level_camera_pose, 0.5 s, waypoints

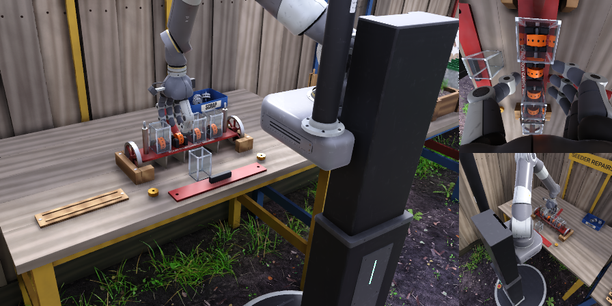R -148 587 1281, 0 100 -1, -59 1 81, 57, tips 0 -41 176, 30 39 178, 0 39 178, -30 39 178. Base. Camera 719, 2 47 88, 100 -4 0
R463647570500600499441501581057t500500500i500500500m500500500r500500500 B500500500

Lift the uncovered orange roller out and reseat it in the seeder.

R463657570500600500441500581057i500501500m500499500
